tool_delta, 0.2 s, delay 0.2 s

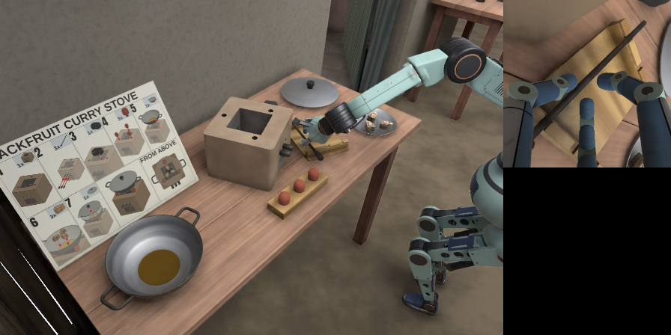R 204 844 1081, -25 76 61, 66 -32 68, 26, tips 0 -21 147, 19 11 147, -19 10 147. Base. Camera 899, 0 68 74, 100 0 0

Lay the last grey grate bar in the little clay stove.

R494496508500500500501t500500500i500500500m500500500 B500500500
